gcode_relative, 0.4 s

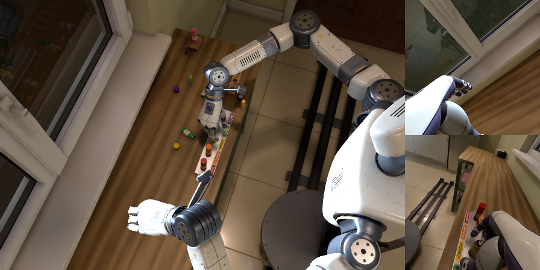R 506 -107 846, -34 6 -94, 18 98 0, 27, tips 15 18 124, 15 76 125, 6 43 75, -10 40 66, -22 39 59. L 539 307 1172, 0 0 -100, -100 0 0, 96, tips 15 12 123, 21 -106 124, 4 -106 125, -13 -107 122, -28 -104 102. Base. Camera 380 467 2144, 13 -38 -92, -94 -33 1

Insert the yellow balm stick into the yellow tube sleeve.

T1 G91 G1 X-3.5 Y-12.7 Z6.0 A-0.5 B-1.1 C-1.0 S22.0
T1 M100 (thumb) 0.5 5.5 -0.5
T1 M100 (index) 0.6 -4.9 -0.5
T1 M100 (middle) 0.3 0.1 -1.4
